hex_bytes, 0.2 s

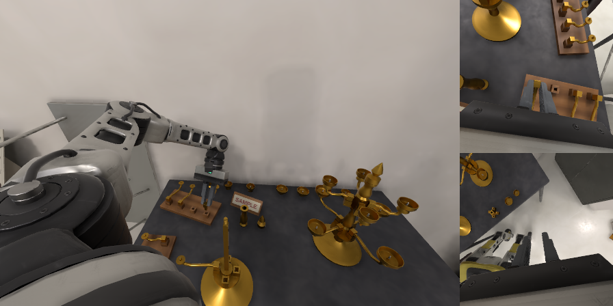R 418 189 -119, 9 98 18, 88 0 -47, 24. L -82 477 429, -19 85 -49, -93 0 36, 13. Base. Head 48 33. Camera 559, 0 54 84, 100 0 0

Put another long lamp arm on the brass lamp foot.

800800800800800800C809306E777176A8058F4FFF800800800800800
